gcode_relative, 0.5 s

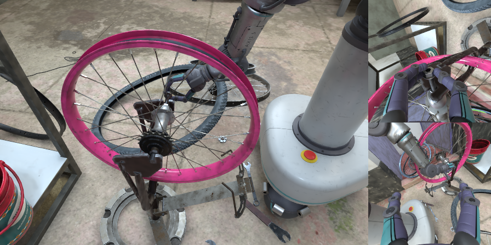R 301 -89 674, 18 87 -47, 93 -31 -22, 83, tips 0 -50 96, 8 49 97, -8 49 97. L 471 123 472, 83 17 -54, -56 30 -77, 10, tips 0 11 96, 8 -8 96, -8 -12 97. Camera 360 595 877, 11 -68 -73, -99 -15 -1

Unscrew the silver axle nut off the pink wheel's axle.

T1 G91 G1 X0.0 Y0.1 Z0.0
T2 G91 G1 X-1.2 Y-0.6 Z-1.7 A0.6 B-30.0 C-1.2 S0.0
